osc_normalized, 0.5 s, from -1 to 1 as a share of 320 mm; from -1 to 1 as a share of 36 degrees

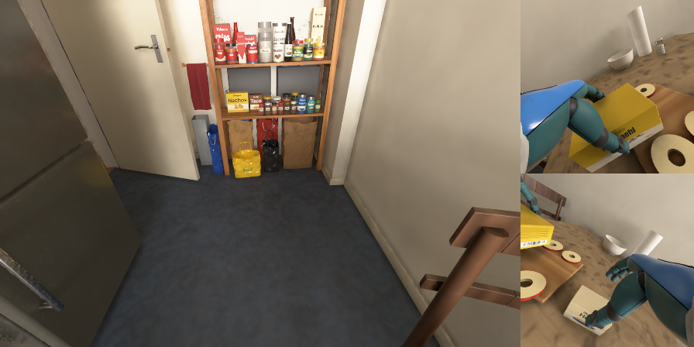R 509 -223 830, 18 28 -94, 94 24 25, 83, tips 15 -3 124, 21 96 125, 4 96 125. L 492 55 826, 27 -23 -94, -96 -16 -23, 88, tips 15 3 125, 21 -103 124, 4 -98 126. Base. Camera 345 522 1103, 1 83 -56, 100 -3 -3

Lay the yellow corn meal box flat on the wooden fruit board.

[0.000, 0.002, -0.117, 0.005, 0.017, 0.041, -0.74, 0.000, 0.000, 0.000, 0.000, 0.000, 0.000, 0.000, 0.000, 0.000, 0.068, -0.233, -0.029, -0.009, 0.005, 0.128, -0.53, 0.000, 0.000, 0.000, 0.000, 0.000, 0.000, 0.000, 0.000, 0.000, 0.000, 0.000, 0.000]
